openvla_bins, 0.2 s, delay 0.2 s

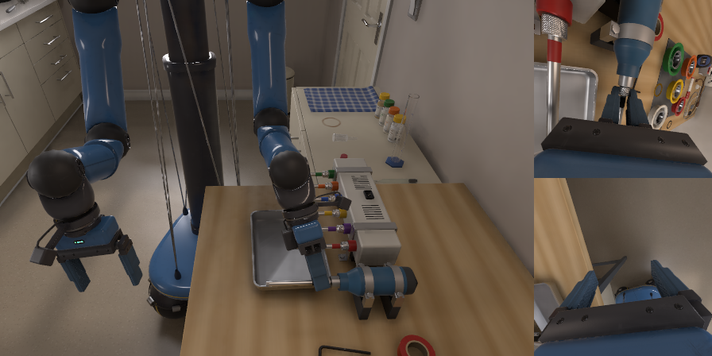R -293 188 662, 16 87 46, -99 14 9, 94. L 103 199 691, 28 96 8, 4 7 -100, 17. Camera 1520, 1 -78 -62

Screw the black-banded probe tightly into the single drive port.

128 128 128 128 128 128 255 128 128 128 165 129 129 0
